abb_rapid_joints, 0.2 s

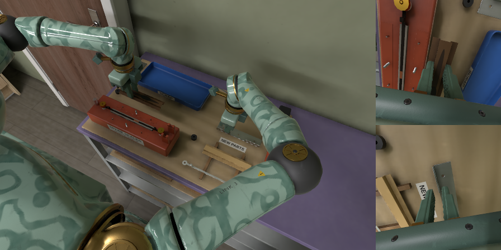R joints 106 41 -115 85 -106 84 -73, 546 -273 53, 0 0 -100, 100 -2 0, 14. L joints 101 24 -94 97 125 -106 15, 484 76 125, 1 0 -100, 100 -2 1, 18. Torso joints 314. Base. Camera 101 -322 739, 48 23 -85, 44 -90 1
T_ROB_R: MoveAbsJ [105.8,41.5,-115.4,84.9,-106.3,83.9,-72.5], vmax, fine, tool0;
T_ROB_R: g_MoveTo 14.4;
T_ROB_L: MoveAbsJ [100.9,23.8,-93.7,96.5,124.9,-105.5,15.0], vmax, fine, tool0;
T_ROB_L: g_MoveTo 18.0;
Set_torso [313.7];
Set_base [0.0,0.0,0.0];

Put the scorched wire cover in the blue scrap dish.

T_ROB_L: MoveAbsJ [97.8,19.0,-91.4,80.8,121.1,-105.8,4.0], vmax, fine, tool0;
T_ROB_L: g_MoveTo 12.4;
Set_base [0.0,0.1,0.0];
